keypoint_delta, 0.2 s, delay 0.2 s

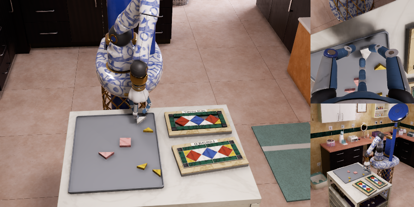R -64 1136 1414, -3 99 10, 73 9 -68, 38, tips 0 -27 147, 23 13 147, -23 14 147. Base. Camera 2001, 1 61 79, 100 -1 0

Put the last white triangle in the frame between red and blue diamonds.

R501502497545506504469498458t500500500i500500500m500500500 B500500500
